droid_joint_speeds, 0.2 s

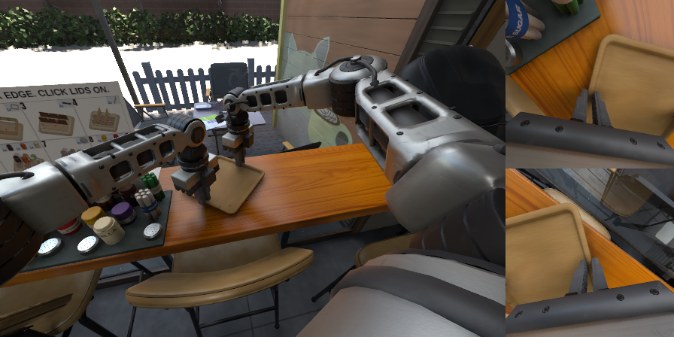R joints 99 39 -117 69 -75 73 -1, 548 -295 22, 0 0 -100, 45 -89 0, 10. L joints 83 -14 -91 52 85 -87 93, 464 -126 22, 0 0 -100, 45 -89 0, 10. Torso joints 480. Base. Head -34 40. Camera 110 -48 413, 63 -43 -64, -56 -83 0

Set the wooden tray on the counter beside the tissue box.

[0.00, 0.00, 0.00, 0.00, 0.00, 0.00, 0.00, 1.00, 0.00, 0.00, 0.00, 0.00, 0.00, 0.00, 0.00, 1.00, 0.000, 0.000, 0.000, 0.00, 0.00, 0.00]
